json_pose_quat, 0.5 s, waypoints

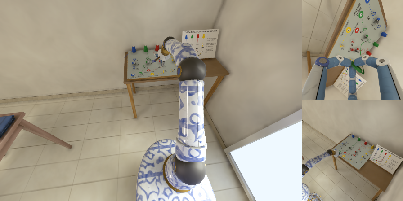R 798 -25 1013, 65 3 -76, 76 3 65, 10, tips 0 -12 132, 11 6 132, -12 6 132. Base. Head -6 51. Camera 15 142 1487, 62 -7 -78, -11 -99 0
{"arm": {"position": [0.798, -0.025, 1.013], "rotation": [0.236, 0.650, 0.677, 0.252], "gripper": 0.010, "thumb": [0.000, -0.012, 0.132], "index": [0.011, 0.006, 0.132], "middle": [-0.012, 0.006, 0.132]}, "base": [0.000, 0.000, 0.000], "head": [-0.113, 0.897]}

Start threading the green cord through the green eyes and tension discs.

{"arm": {"position": [0.798, -0.026, 1.017], "rotation": [0.237, 0.649, 0.677, 0.252], "gripper": 0.007, "index": [0.010, 0.006, 0.131], "middle": [-0.010, 0.006, 0.131]}, "head": [-0.111, 0.897]}
